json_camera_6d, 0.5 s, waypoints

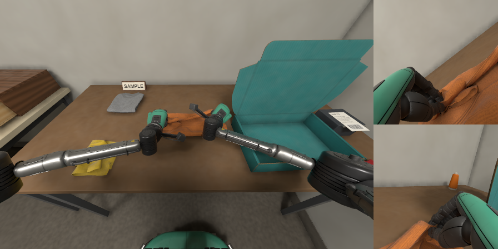R 147 -60 639, 0 4 100, 71 -70 2, 0, tips 15 42 124, 20 54 126, 3 50 125, -13 51 123, -28 52 110. L -104 -13 597, -1 17 98, -1 98 -17, 0, tips 16 -41 125, 20 -54 126, 5 -51 126, -13 -50 122, -28 -53 110. Base. Head 0 35. Camera 451, 0 -70 -71
{"right": {"position": [0.147, -0.060, 0.639], "rotation": [-0.702, -0.712, 0.028, 0.712, -0.702, 0.025], "gripper": 0.000, "thumb": [0.015, 0.042, 0.124], "index": [0.020, 0.054, 0.126], "middle": [0.003, 0.050, 0.125], "ring": [-0.013, 0.051, 0.123], "little": [-0.028, 0.052, 0.110]}, "left": {"position": [-0.104, -0.013, 0.597], "rotation": [1.000, 0.008, 0.004, -0.007, 0.985, -0.174], "gripper": 0.000, "thumb": [0.016, -0.041, 0.125], "index": [0.020, -0.054, 0.126], "middle": [0.005, -0.051, 0.126], "ring": [-0.013, -0.050, 0.122], "little": [-0.028, -0.053, 0.110]}, "base": [0.000, 0.000, 0.000], "head": [-0.001, 0.619]}

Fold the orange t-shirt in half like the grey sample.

{"right": {"position": [0.147, -0.060, 0.639], "rotation": [-0.702, -0.712, 0.028, 0.712, -0.701, 0.024], "gripper": 0.024, "thumb": [0.015, 0.027, 0.124], "index": [0.021, 0.067, 0.125], "middle": [0.005, 0.066, 0.125], "ring": [-0.013, 0.067, 0.121], "little": [-0.028, 0.069, 0.110]}, "left": {"position": [-0.104, -0.014, 0.597], "rotation": [1.000, -0.004, 0.005, 0.005, 0.985, -0.174], "gripper": 0.024, "thumb": [0.014, -0.027, 0.124], "index": [0.021, -0.066, 0.125], "middle": [0.004, -0.066, 0.125], "ring": [-0.013, -0.066, 0.122], "little": [-0.027, -0.068, 0.110]}, "base": [0.000, 0.001, 0.000], "head": [-0.002, 0.618]}
